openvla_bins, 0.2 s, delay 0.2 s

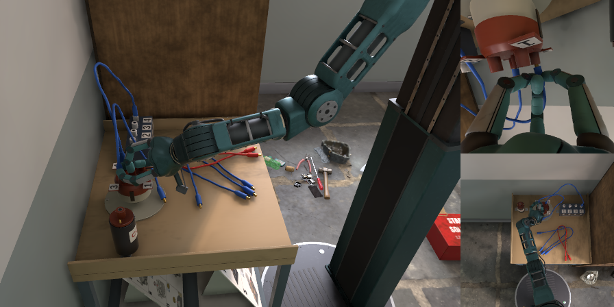R -252 29 867, -94 20 29, -31 -5 -95, 8, tips 0 -6 151, 14 8 150, 12 -7 130. Base. Camera 705, 5 -79 -62

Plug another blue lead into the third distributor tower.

128 128 128 128 128 128 20 128 125 128 128 128 128 128 128 128 128 128 128
